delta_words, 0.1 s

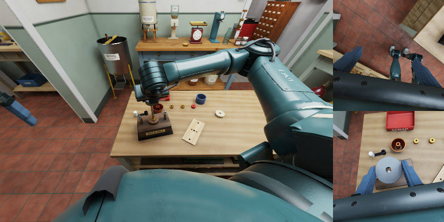R -66 305 373, -15 79 59, 97 1 24, 55. L -421 232 167, 0 100 0, 92 0 39, 110. Base. Head -23 46. Camera 532, 0 72 70, 100 0 0

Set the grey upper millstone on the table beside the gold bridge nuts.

R right 15 up 19 away 23 cw 1 close 11 L right 0 B500500500 E500500
